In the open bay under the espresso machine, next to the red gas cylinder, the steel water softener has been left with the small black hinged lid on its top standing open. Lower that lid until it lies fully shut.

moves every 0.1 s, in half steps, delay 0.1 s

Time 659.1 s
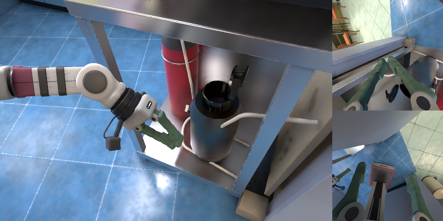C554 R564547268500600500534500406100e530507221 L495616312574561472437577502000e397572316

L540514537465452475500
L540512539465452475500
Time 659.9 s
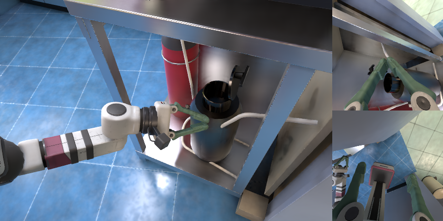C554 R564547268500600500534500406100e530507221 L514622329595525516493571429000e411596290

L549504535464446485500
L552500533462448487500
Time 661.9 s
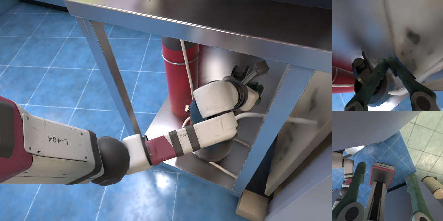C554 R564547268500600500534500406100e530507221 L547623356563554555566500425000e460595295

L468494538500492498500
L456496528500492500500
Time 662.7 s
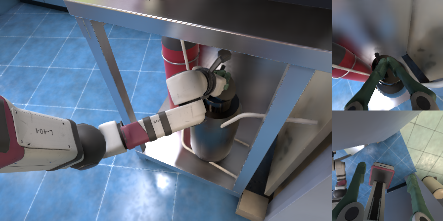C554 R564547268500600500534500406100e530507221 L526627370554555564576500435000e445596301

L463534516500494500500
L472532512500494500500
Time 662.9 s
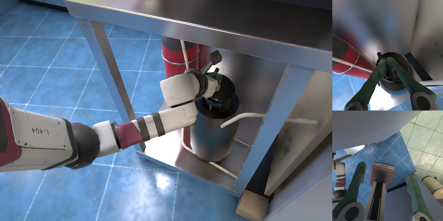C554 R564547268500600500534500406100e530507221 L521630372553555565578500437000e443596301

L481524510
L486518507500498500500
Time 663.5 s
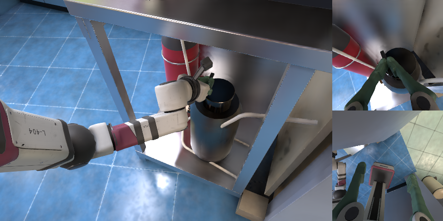C554 R564547268500600500534500406100e530507221 L518635373551555566579500439000e442597301

hold
hold
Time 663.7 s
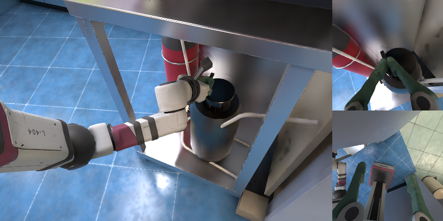C554 R564547268500600500534500406100e530507221 L518635373551555566579500439000e442597301

L499494496
L495476488498502500540
L484456471500504498540
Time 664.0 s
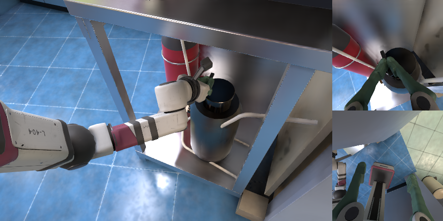C554 R564547268500600500534500406100e530507221 L518634373551555566579500439000e440597301

L469450449502502499540
L460460435502502499540
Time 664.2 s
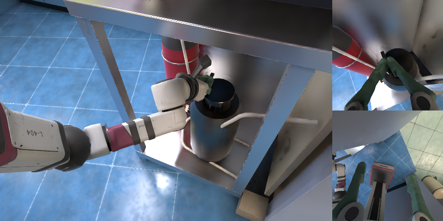C554 R564547268500600500533500406100e530507221 L515629369552555565578500438000e434598298

L457476430502502499540
L455486429502502499540
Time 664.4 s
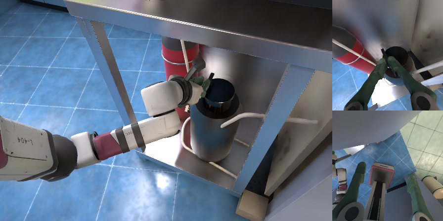C554 R564547268500600500533500406100e530507221 L510625361553554565578500437013e429600291

L453490429502502499540
L452490429502502499540
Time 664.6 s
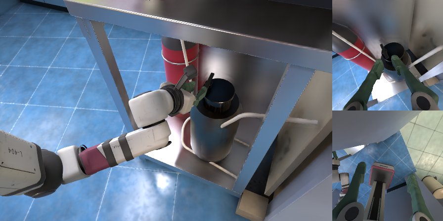C554 R564547268500600500534500406100e530507221 L505624353554553566577500437030e423601283

L451490430502502499540
L460492445500502498540
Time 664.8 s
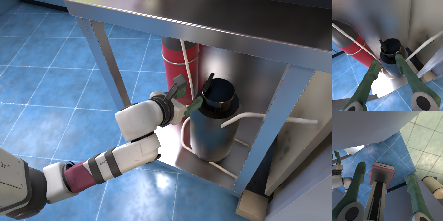C554 R564547268500600500534500406100e530507221 L500622345554552566577500436048e419600273

L472496462500502498540
L486500480500500500539
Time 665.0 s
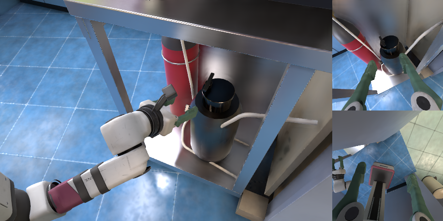C554 R564547268500600500534500406100e530507221 L495622340555552565576500436066e417600267

L496500493500500500500
hold
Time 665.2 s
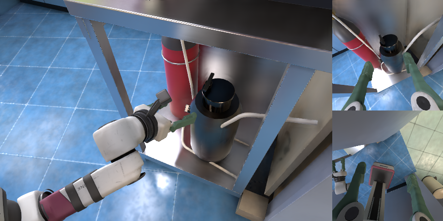C554 R564547268500600500534500406100e530507221 L494622338555552566577500436084e416599265

hold
hold
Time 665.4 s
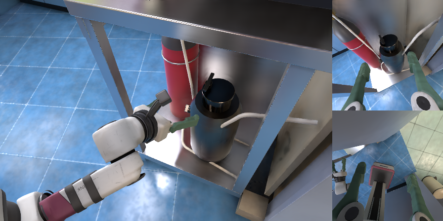C554 R564547268500600500534500406100e530507221 L494621338555551565576500435100e416599265

hold
hold
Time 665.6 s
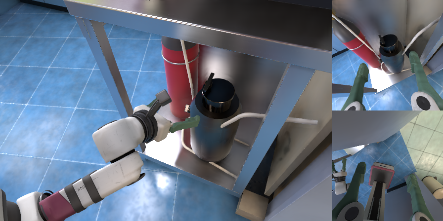C554 R564547268500600500534500406100e530507221 L494621338555551565576500435100e416599265

hold
hold
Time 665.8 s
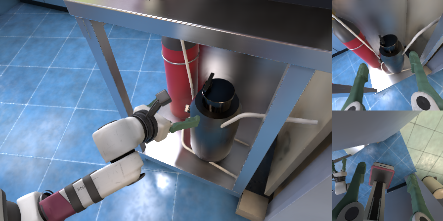C554 R564547268500600500534500406100e530507221 L494621338555551565576500435100e416599265

hold
hold
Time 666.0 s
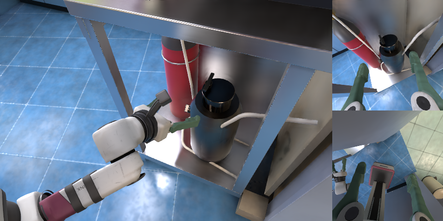C554 R564547268500600500534500406100e530507221 L494621338555551565576500435100e416599265

hold
hold
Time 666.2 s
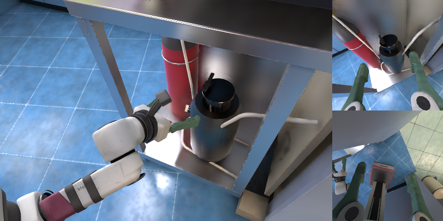C554 R564547268500600500534500406100e530507221 L494621338555551565576500435100e416599265

done
